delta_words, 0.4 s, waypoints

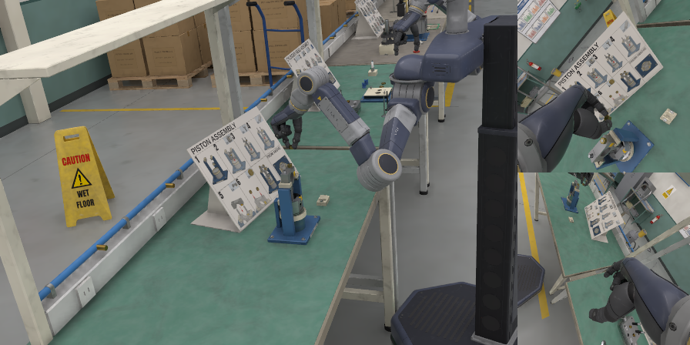R 495 521 2229, 0 100 0, -93 0 -38, 49, tips 15 3 125, 15 90 125, 6 44 74, -10 40 66, -22 39 60. L 17 623 1648, 0 100 0, 77 0 -64, 1, tips 15 -36 124, 16 -59 125, 7 -45 63, -10 -42 56, -22 -42 51. Base. Camera 874, -5 39 92, 99 13 0

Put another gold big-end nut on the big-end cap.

R right 0 open 1t500500500i500500500m500500500r500499499l501500499 L left 25 down 6 near 85 cw 1 close 1t501492498i501507498r500500500l501501500 B500500500
